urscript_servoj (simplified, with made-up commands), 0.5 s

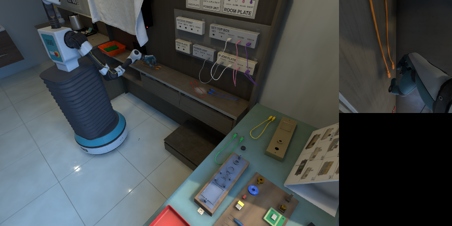R joints 13 24 91 -21 -60 -7, 501 -510 770, -3 -75 -66, 100 -2 -3, 17, tips 17 25 106, 17 70 108, 6 44 74, -10 40 66, -21 39 59. Torso joints 268. Base. Camera -829 -1438 1643, 62 39 -68, 47 -88 -7
servoj([0.2246, 0.4142, 1.5819, -0.3740, -1.0520, -0.1261])
rq_move(210)
set_thumb([0.017, 0.025, 0.106])
set_index([0.017, 0.070, 0.108])
set_middle([0.006, 0.044, 0.074])
set_ring([-0.010, 0.040, 0.066])
set_little([-0.021, 0.039, 0.059])
set_torso([0.268])
set_base([0.000, 0.000, 0.0000])

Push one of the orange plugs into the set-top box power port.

servoj([0.2389, 0.4049, 1.5805, -0.3397, -1.0529, -0.1596])
rq_move(209)
set_thumb([0.017, 0.024, 0.106])
set_index([0.017, 0.069, 0.107])
set_middle([0.006, 0.044, 0.073])
set_ring([-0.010, 0.040, 0.065])
set_base([0.000, 0.000, 0.0002])
